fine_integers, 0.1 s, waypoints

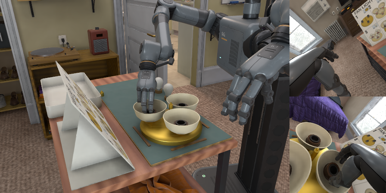R 513 180 98, 2 5 -100, 32 95 5, 52, tips 17 12 124, 27 80 124, 6 81 124, -13 40 66. L 351 572 277, 0 0 -100, -94 -35 0, 96, tips 17 13 122, 29 -106 123, 6 -107 125, -18 -107 121. Camera 630 1012 518, -11 -90 -41, -99 13 -3
51300,18043,9837,5066,30899,848,5195,1686,1205,12352,2661,8036,12430,560,8063,12427,-1308,3986,6624,35110,57223,27667,25794,-17834,-6,9600,1694,1266,12196,2906,-10600,12348,560,-10693,12458,-1799,-10699,12101

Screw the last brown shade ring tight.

51446,18033,9860,-3442,31193,908,5287,1631,1231,12336,2629,7999,12433,560,8019,12427,-1327,3985,6635,35148,57133,27735,25818,-17847,-66,9600,1694,1266,12196,2906,-10600,12348,560,-10693,12458,-1799,-10699,12101
